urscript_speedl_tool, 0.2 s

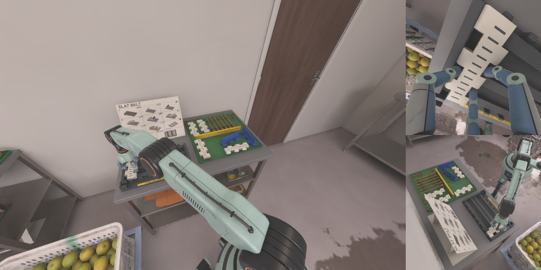R -414 671 474, -3 100 -1, 95 3 32, 48, tips 0 -35 147, 26 15 146, -27 15 146. Base. Head -41 41. Camera 1514, 0 66 75, 100 0 0

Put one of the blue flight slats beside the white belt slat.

speedl(in_tool([0.000, -0.002, -0.058, 0.00, 0.00, 0.00]), a=5)
rq_move(165)
set_thumb([0.000, 0.000, 0.000])
set_index([0.005, 0.003, 0.001])
set_middle([-0.005, 0.001, -0.002])
set_base([0.000, 0.000, 0.00])
set_head([0.00, 0.00])
